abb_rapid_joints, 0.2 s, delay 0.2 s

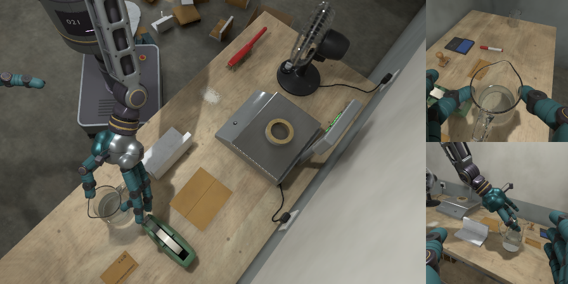R joints 33 41 13 115 77 57 -79, 704 -75 366, 41 90 -15, 91 -38 16, 202, tips 0 -119 232, 37 116 235, 0 116 235, -37 116 235. L joints -9 53 -27 96 120 29 -54, 948 175 217, 71 -32 -63, -41 -91 0, 90, tips 0 59 232, 37 -127 231, 0 -59 234, -37 -126 232. Torso joints 244. Camera 1146 441 1166, -36 8 -93, 8 100 6
T_ROB_R: MoveAbsJ [32.6,40.5,12.5,114.7,77.1,57.0,-78.5], vmax, fine, tool0;
T_ROB_R: g_MoveTo 201.7;
T_ROB_R: Set_thumb [0.0,-119.0,232.1];
T_ROB_R: Set_index [36.8,116.3,234.7];
T_ROB_R: Set_middle [0.0,116.3,234.7];
T_ROB_R: Set_ring [-36.8,116.3,234.7];
T_ROB_L: MoveAbsJ [-8.9,52.6,-26.6,96.5,120.4,29.0,-53.9], vmax, fine, tool0;
T_ROB_L: g_MoveTo 89.8;
T_ROB_L: Set_thumb [0.0,58.9,231.8];
T_ROB_L: Set_index [36.8,-126.7,231.5];
T_ROB_L: Set_middle [0.0,-59.1,234.4];
T_ROB_L: Set_ring [-36.8,-125.8,231.6];
Set_torso [244.4];

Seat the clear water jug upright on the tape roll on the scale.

T_ROB_R: MoveAbsJ [32.6,40.5,12.5,114.8,77.1,56.9,-78.6], vmax, fine, tool0;
T_ROB_L: MoveAbsJ [-9.4,49.6,-26.1,97.4,117.3,27.6,-51.5], vmax, fine, tool0;
T_ROB_L: g_MoveTo 75.0;
T_ROB_L: Set_thumb [0.0,31.2,225.8];
T_ROB_L: Set_index [36.9,-124.1,232.3];
T_ROB_L: Set_middle [0.0,-16.9,224.4];
T_ROB_L: Set_ring [-36.9,-124.6,232.2];
